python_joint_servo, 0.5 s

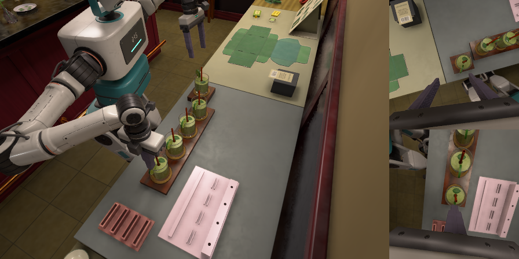R joints 124 91 -113 124 -84 99 -44, 321 -403 139, 0 0 -100, 98 -22 0, 0. L joints 119 56 -92 130 108 -90 54, 353 187 223, 16 -6 -98, -35 -94 0, 92. Torso joints 322. Camera 563 -727 760, -16 62 -77, 97 22 -3
right.servo_j([2.156, 1.588, -1.966, 2.170, -1.471, 1.734, -0.760])
right.gripper.move(0.000)
left.servo_j([2.074, 0.970, -1.610, 2.263, 1.889, -1.573, 0.951])
left.gripper.move(0.092)
torso.move(0.322)

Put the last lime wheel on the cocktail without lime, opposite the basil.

right.servo_j([2.218, 1.593, -1.849, 2.086, -1.394, 1.898, -0.828])
